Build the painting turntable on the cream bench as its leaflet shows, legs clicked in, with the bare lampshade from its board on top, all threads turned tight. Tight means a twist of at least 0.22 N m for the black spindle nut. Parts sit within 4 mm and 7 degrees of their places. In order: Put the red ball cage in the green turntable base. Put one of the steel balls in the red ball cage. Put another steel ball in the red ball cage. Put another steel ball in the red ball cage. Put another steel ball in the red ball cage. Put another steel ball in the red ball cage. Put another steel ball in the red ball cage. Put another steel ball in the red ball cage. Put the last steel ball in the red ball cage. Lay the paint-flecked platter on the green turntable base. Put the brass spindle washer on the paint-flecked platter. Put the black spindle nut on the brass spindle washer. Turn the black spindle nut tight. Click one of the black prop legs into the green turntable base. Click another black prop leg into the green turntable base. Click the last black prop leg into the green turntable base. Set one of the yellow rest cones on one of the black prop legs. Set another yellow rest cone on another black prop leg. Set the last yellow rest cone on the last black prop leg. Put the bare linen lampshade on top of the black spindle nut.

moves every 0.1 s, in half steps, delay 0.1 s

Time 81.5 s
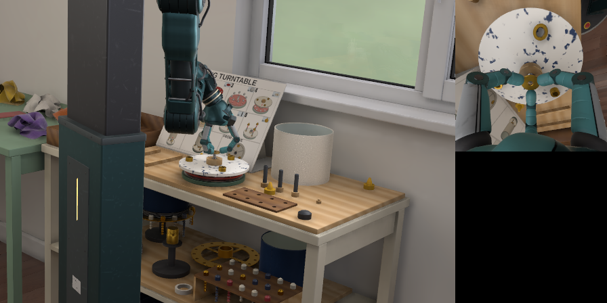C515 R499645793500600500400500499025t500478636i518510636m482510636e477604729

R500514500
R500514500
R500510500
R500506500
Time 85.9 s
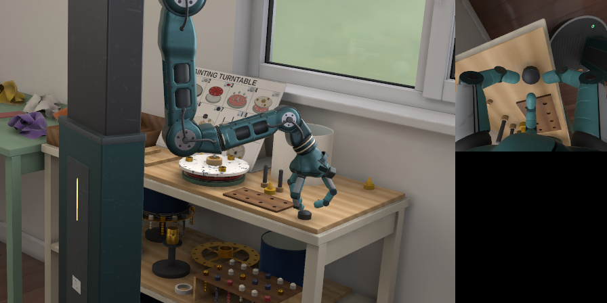C515 R561657715500600500400500499042t500471636i525515636m475515637e480609699

hold
hold
R500512502
R500526502t500504500i498499500m502499500
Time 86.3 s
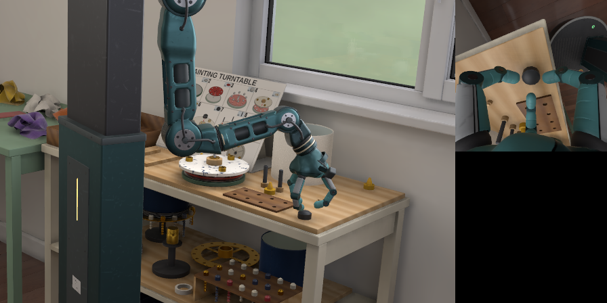C515 R561657715500600500400500499042t500471636i525515636m475515637e479609699

R500532500t500506500i496498500m504497500
R500530500
R500518500t500504500i496498500m504497500
R498508500t500498500i496498500m504497500
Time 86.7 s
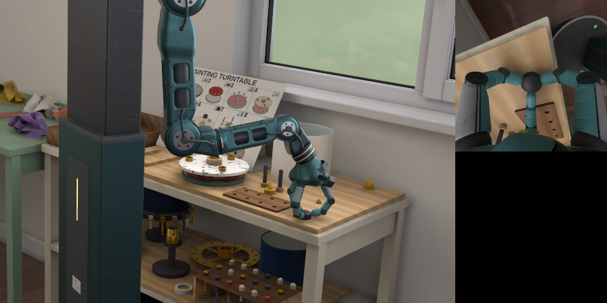C515 R561663715500600500400500499033t500476636i522513636m478512637e479609699

Rt500500499i497498498m503498498
Rt500506496i489494493m511494493
Rt500513492i483490487m517490486
Rt500515491i481489486m519489485
